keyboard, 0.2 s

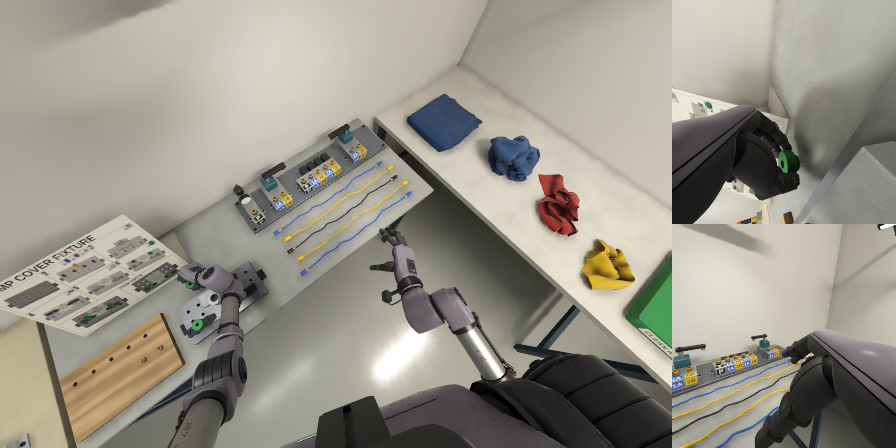R 133 675 176, -48 75 45, 32 -33 89, 96, tips 15 -12 123, 26 105 124, 5 106 125, -16 106 122, -40 102 103. L -554 885 101, -57 69 -44, 61 0 -79, 29, tips 15 -24 124, 22 -67 125, 5 -68 126, -12 -43 55, -28 -40 51. Base. Camera 1765, 0 93 36, 100 0 0

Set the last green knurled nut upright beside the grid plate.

L> f7 x15
